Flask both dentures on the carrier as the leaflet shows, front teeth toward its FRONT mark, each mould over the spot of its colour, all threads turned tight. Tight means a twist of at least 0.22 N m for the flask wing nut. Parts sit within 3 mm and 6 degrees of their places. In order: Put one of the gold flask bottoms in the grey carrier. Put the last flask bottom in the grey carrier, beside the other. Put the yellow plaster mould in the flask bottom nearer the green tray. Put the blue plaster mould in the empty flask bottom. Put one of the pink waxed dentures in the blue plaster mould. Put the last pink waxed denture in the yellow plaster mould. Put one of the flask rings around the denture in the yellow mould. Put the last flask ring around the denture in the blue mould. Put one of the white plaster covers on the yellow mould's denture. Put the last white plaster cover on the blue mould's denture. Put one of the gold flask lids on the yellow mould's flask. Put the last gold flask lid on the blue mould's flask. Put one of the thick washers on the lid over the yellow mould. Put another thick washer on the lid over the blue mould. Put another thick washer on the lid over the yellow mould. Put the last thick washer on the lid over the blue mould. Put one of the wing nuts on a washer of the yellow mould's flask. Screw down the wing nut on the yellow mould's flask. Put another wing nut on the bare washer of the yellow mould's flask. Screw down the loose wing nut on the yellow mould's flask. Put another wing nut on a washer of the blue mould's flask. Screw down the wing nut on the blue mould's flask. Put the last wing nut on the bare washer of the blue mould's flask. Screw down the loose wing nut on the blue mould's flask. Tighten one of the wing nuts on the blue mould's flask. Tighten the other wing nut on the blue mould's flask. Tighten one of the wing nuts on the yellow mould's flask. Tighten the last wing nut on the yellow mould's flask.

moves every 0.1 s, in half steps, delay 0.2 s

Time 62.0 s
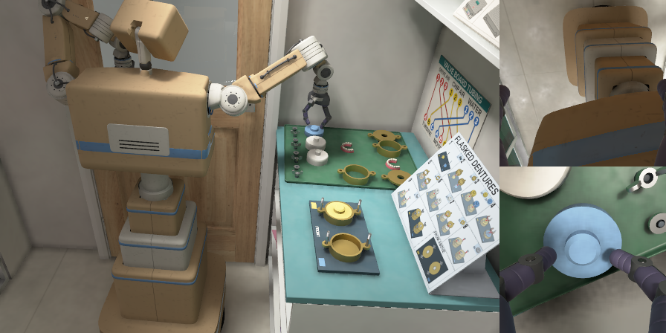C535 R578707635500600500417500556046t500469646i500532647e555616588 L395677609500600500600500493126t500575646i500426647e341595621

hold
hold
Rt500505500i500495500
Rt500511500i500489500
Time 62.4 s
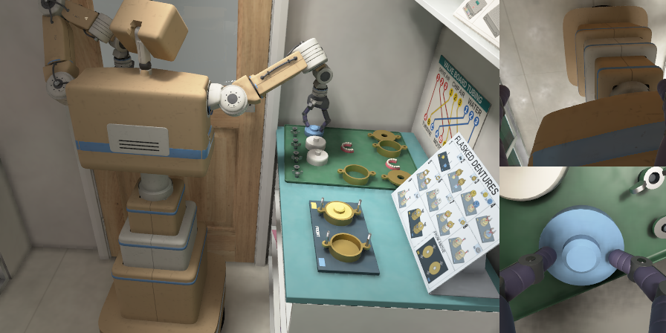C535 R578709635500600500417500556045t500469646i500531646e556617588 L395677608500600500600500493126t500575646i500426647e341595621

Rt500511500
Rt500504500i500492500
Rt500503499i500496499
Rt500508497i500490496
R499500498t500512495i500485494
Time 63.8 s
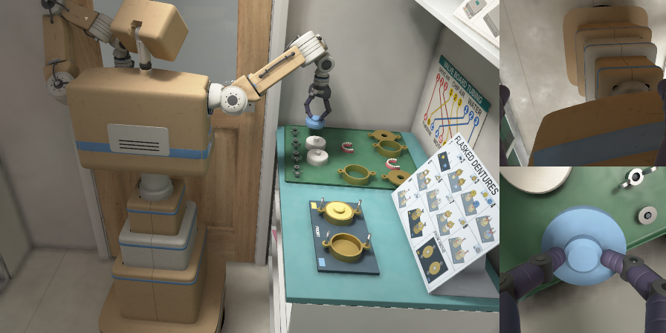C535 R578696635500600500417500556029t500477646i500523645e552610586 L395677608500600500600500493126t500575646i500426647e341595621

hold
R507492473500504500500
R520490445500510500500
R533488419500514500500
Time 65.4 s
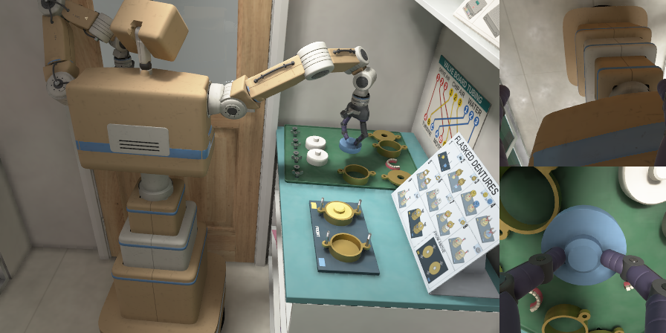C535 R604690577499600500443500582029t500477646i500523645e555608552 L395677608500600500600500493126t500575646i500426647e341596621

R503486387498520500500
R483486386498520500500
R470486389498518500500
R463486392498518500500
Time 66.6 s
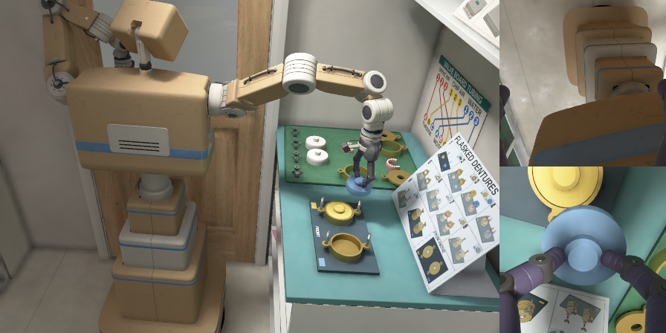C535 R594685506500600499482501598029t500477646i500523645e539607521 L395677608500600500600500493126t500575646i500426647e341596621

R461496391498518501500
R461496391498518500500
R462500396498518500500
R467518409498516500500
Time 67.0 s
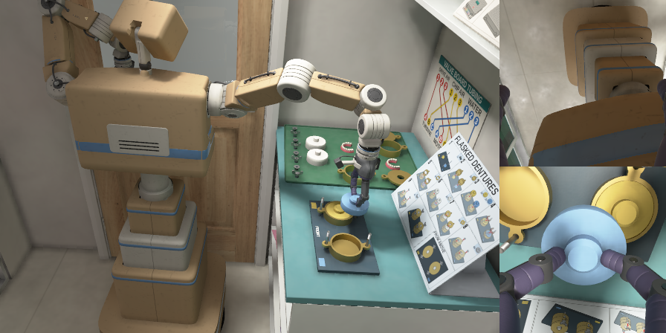C535 R587685486500600500494500600029t500477646i500523645e538610518 L395677608500600500600500493126t500575646i500426647e341596621

R474540430498512500500
R484552459498508500500
R494552484
R498532500
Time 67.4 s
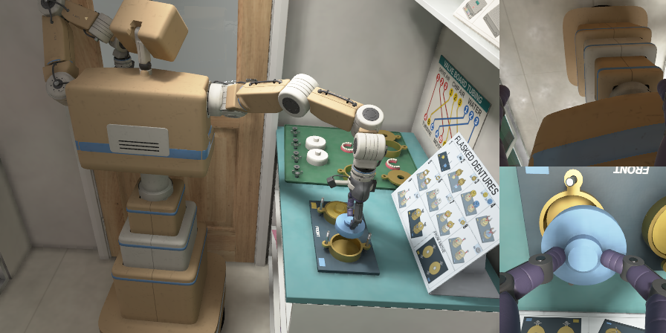C535 R580690467500600500505500600029t500477646i500523645e541620513 L395677608500600500600500493126t500575646i500426647e341596621

hold
hold
R500496502t500513495i500483495
R500498502
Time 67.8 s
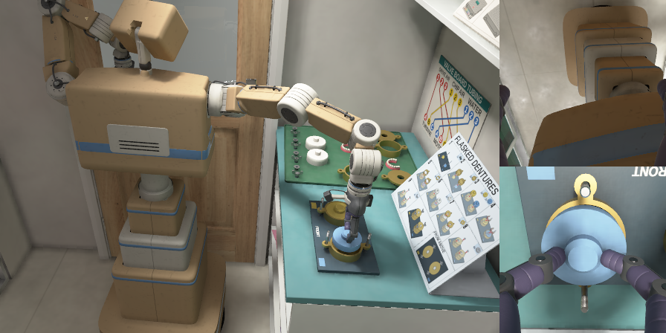C535 R579697465500600499507501600029t500477646i500523645e540623511 L395677608500600500600500493126t500575646i500426647e341596621

R501508502498500500500
R503518503496500501500
R501522502
R500520502
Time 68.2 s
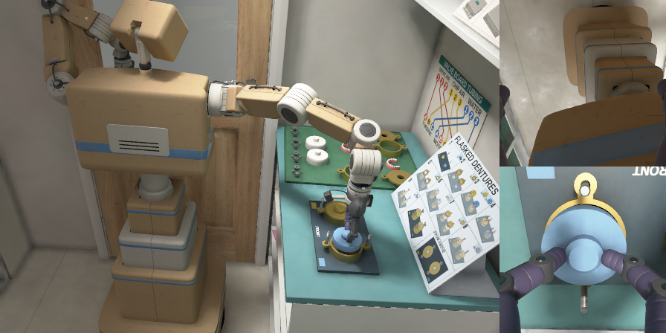C535 R580698465500600498507502600029t500478646i500524646e540624511 L395677608500600500600500493126t500575646i500426647e341596621

R498520501
R498522501
R498512500
hold
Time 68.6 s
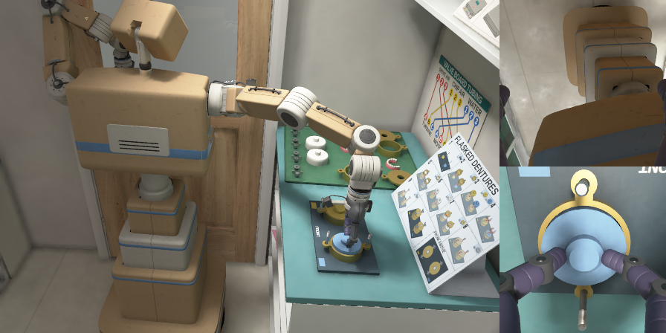C535 R580704465500600497507503600029t500478645i500524646e540626510 L395677608500600500600500493126t500575646i500426647e341596621

hold
R498500501t500509497i500487496
Rt500503499i500495499
Rt500499500i500501500
Rt500497500i500504500
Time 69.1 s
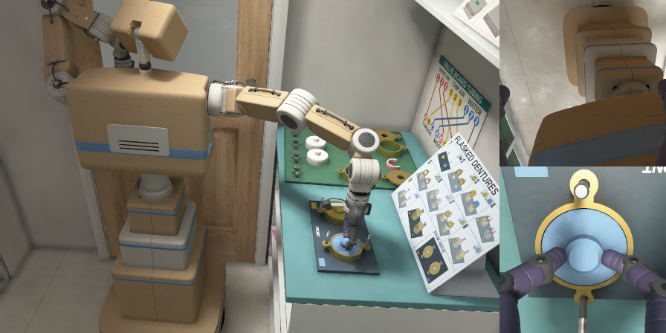C535 R580706465500600497507503600029t500478646i500523646e540627509 L395677608500600500600500493126t500575646i500426647e341596621

Rt500496500i500506500
Rt500493500i500508501
Ri500508501
Ri500509502
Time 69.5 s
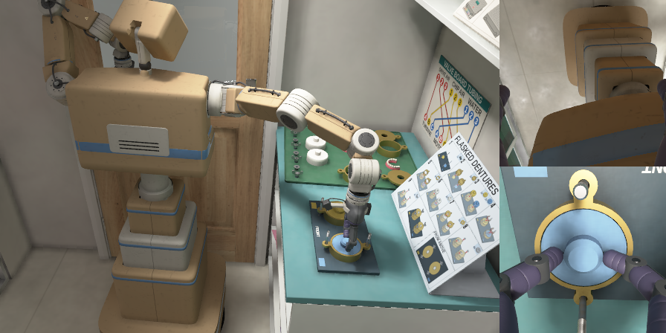C535 R580706465500600497507503600037t500473646i500526645e540627509 L395677608500600500600500493126t500575646i500426647e341596621

R500494502t500494500i500514501
R500472502t500488500i500523501
R501446504i500523500
R506428524i500507500
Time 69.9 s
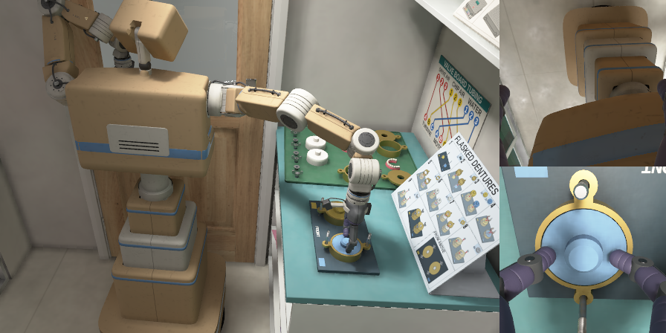C535 R580705465500600497507503600052t500467646i500535646e540627509 L395677608500600500600500493126t500575646i500426647e341596621

R514426551i500497500
R522450578i500493500
R528476594i500495500
R532492601
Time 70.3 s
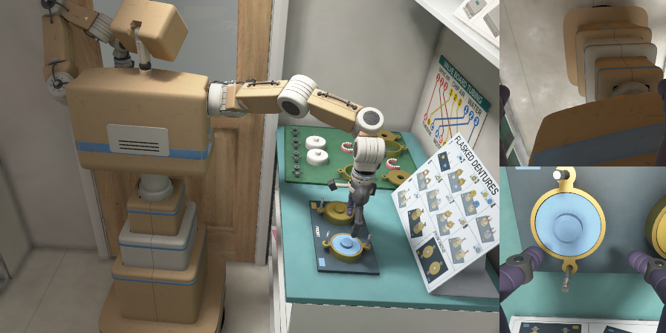C535 R583691472500600496507504600072t500457646i500546647e540619513 L395677608500600500600500493126t500575646i500426647e341596621

R533496605
R532498603504500499500
R532498603
R534498603
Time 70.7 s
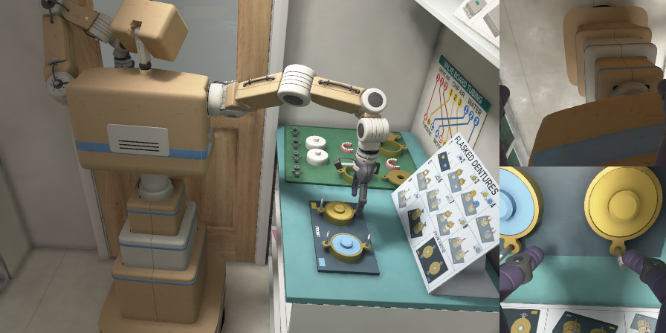C535 R590690494500600496507504600069t500457646i500543647e538612516 L395677608500600500600500493126t500575646i500426647e341595621

R534498603
R534500601e529492542
R534502603e531490551
R532506601
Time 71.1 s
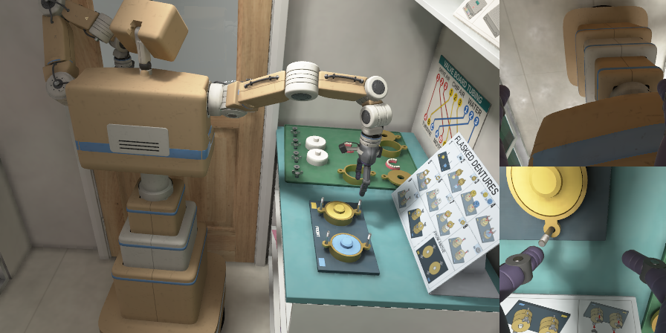C535 R597690516500600497507503600069t500457646i500543647e542611521 L395677608500600500600500493126t500575646i500426647e341596621

R531508600
R532510601502498499500
R532512601
R531514600
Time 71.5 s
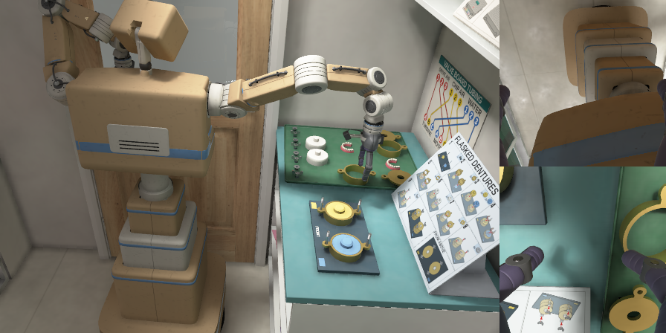C535 R605692537500600497507503600069t500457646i500543647e549611532 L395677608500600500600500493126t500575646i500426647e341596621

R524514601
R517514605504500499500
R509514605e520510567
R501512601
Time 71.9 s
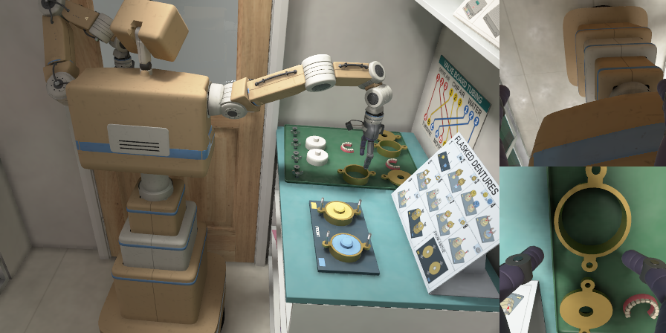C535 R611696560500600498506502600069t500457646i500543647e557614545 L395677608500600500600500493126t500575646i500426647e341596621

R494512606
R494512608
R494514606
R493512603
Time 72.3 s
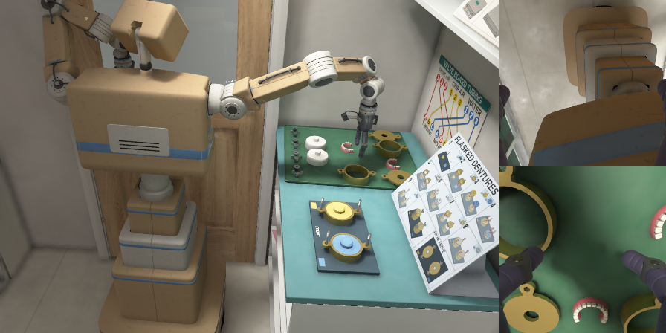C535 R611699585500600498506502600069t500457646i500543647e561617562 L395677608500600500600500493126t500575646i500426647e341596621

R492510597
R495508579
R496506557
R497500530
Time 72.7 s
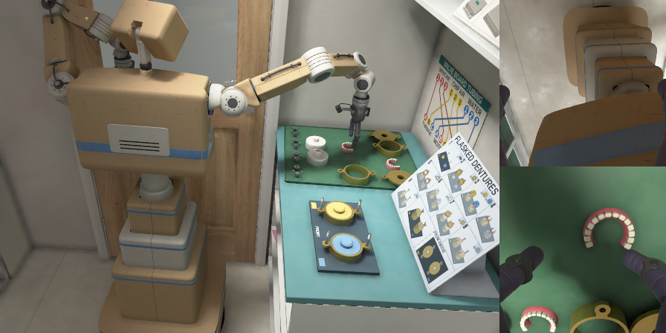C535 R610702603500600498506502600069t500457646i500543647e561620575 L395677609500600500600500493126t500575646i500426647e341596621

hold
hold
R499496498502500500500
hold
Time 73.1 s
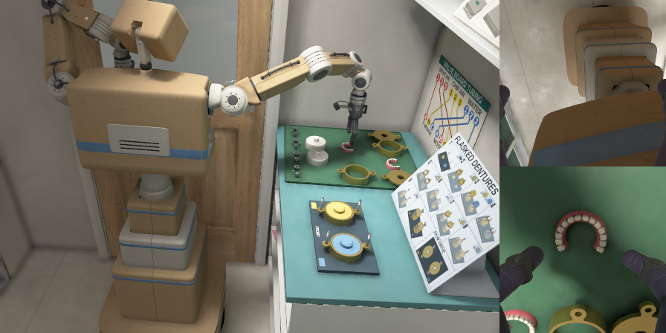C535 R610703609500600499506501600069t500457646i500543647e560621582 L395677608500600500600500493126t500575646i500426647e341596621

R497496497
hold
hold
R495514495
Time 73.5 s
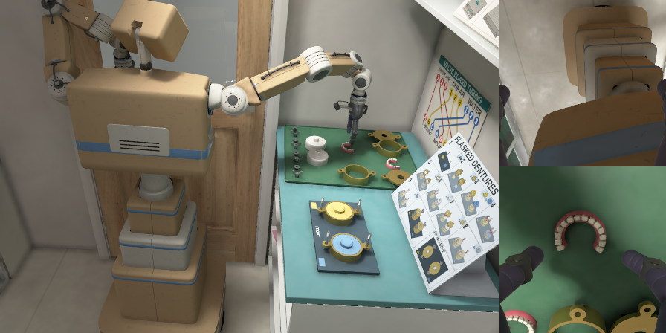C535 R610703609500600500506500600069t500457646i500543647e560621582 L395677609500600500600500493126t500575646i500426647e341596621

R495534495
R495542495
R497538495
R497526497
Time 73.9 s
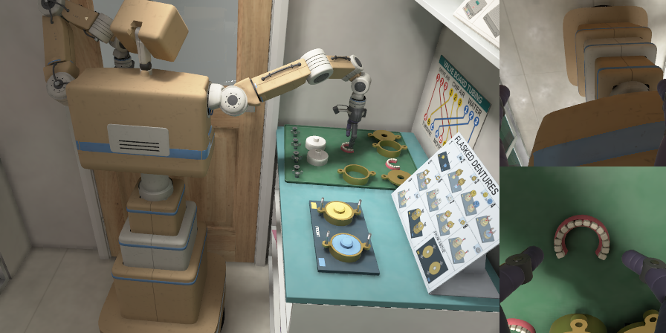C535 R609708609500600499506501600069t500457646i500543647e561623581 L395677608500600500600500493126t500575646i500426647e341596621

R497518497
hold
hold
hold
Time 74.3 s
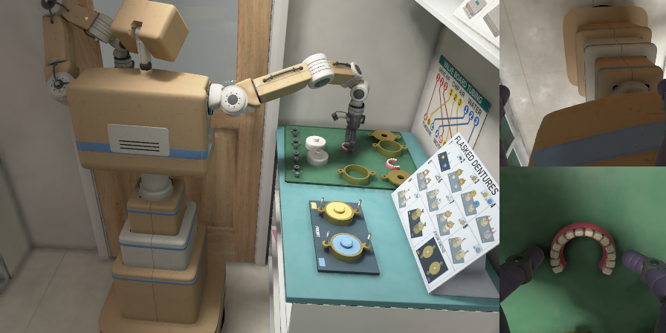C535 R609714608500600499506501600069t500457646i500543647e562627580 L395677608500600500600500493126t500575646i500426647e341596621

Rt500506500i500494500
Rt500512500i500488500
Rt500507500i500492500
Rt500503500i500494500
Rt500506499i500488498
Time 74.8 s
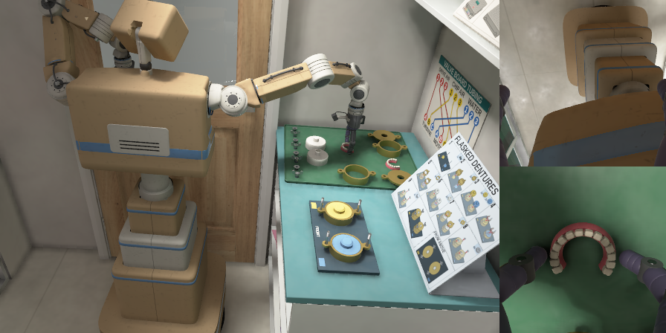C535 R610714608500600499506501600056t500464646i500537647e562627580 L395677608500600500600500493126t500575646i500426647e341596621

Rt500511498i500483497
hold
R497488497t500513498i500483497
R497480497
R496472499
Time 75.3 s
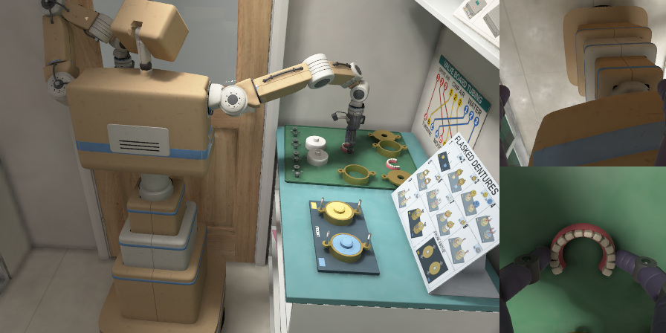C535 R610714608500600499506501600054t500465646i500535647e562627580 L395677608500600500600500493126t500575646i500426647e341596621

R497468497i500482496
R499464498
R497464497
R497476497
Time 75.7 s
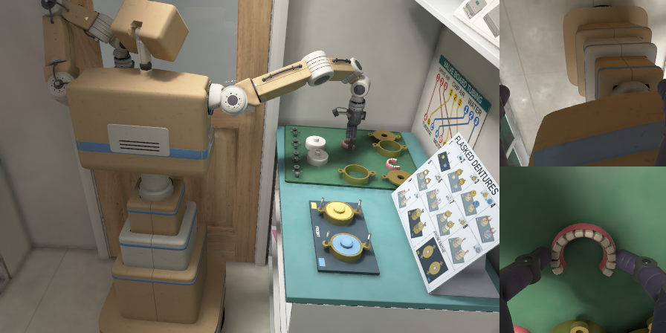C535 R610709608500600500506500600053t500465646i500535647e561624580 L395677609500600500600500493126t500575646i500426647e341596621

hold
hold
hold
R498478475
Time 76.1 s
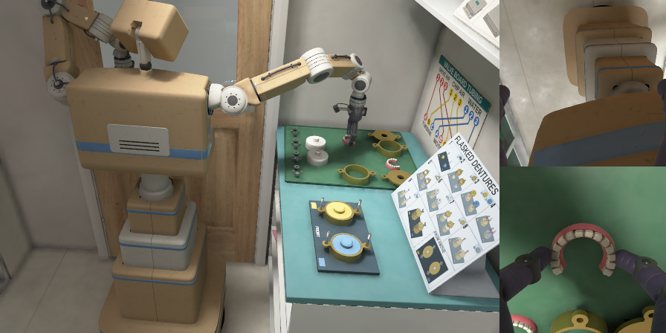C535 R610706608500600500506500600053t500465646i500535647e561622580 L395677608500600500600500493126t500575646i500426647e341596621

R499460448
R500444426
R500440409500498500500
R501446397
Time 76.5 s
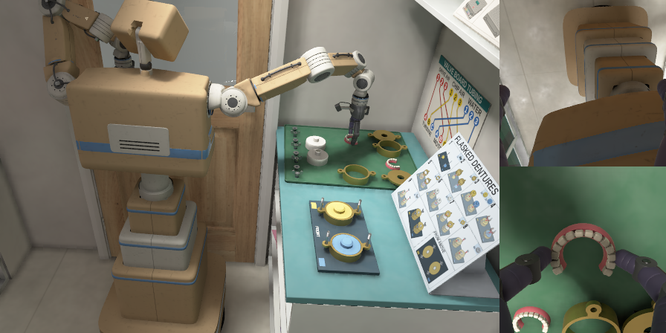C535 R610699600500600500506500600053t500465646i500535647e560618573 L395677608500600500600500493126t500575646i500426647e341596621

R501456389e487470435
R500472385e485472438
R499484380e485480438
R494494383
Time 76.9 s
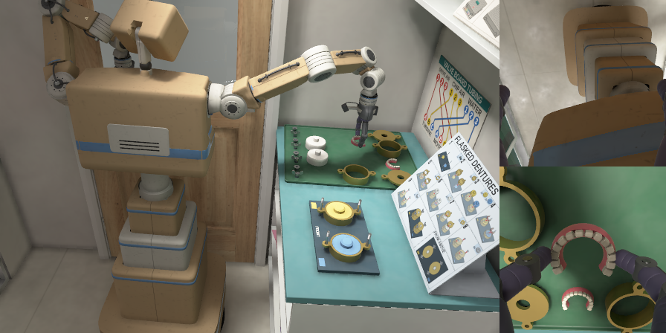C535 R611691581500600501505499600053t500465646i500535647e559614562 L395677608500600500600500493126t500575646i500426647e341596621

R488494384
R479496386
R470496387
R462496387498498500500
